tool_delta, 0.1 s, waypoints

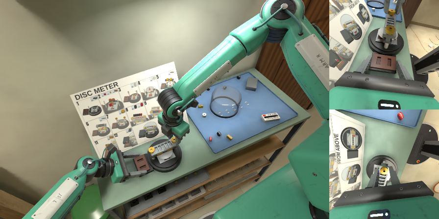R -9 660 406, 0 100 0, 71 0 -70, 29. L -150 734 342, 75 57 34, 41 0 -91, 72. Base. Camera 763, -5 76 64, 100 7 0

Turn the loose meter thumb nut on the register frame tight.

R499501500500500455500 L500500500500499500490 B500500500
